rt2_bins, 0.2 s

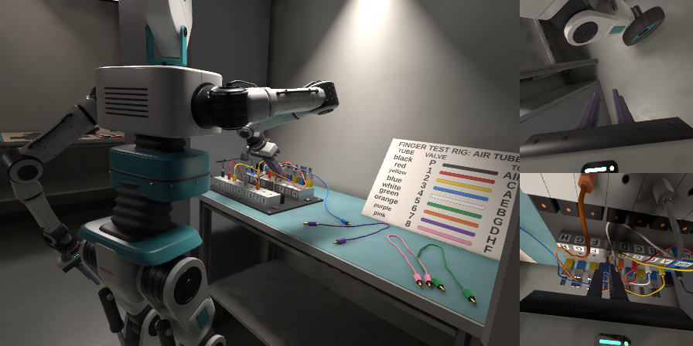R 527 -144 943, 67 -21 -71, 30 95 0, 12. L 64 372 513, 49 -19 -85, -77 36 -52, 30. Base. Camera -566 -694 1207, 84 49 -21, 52 -86 5

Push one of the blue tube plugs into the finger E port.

0 129 127 126 128 128 128 254 128 128 128 128 128 128 196 128 128 128
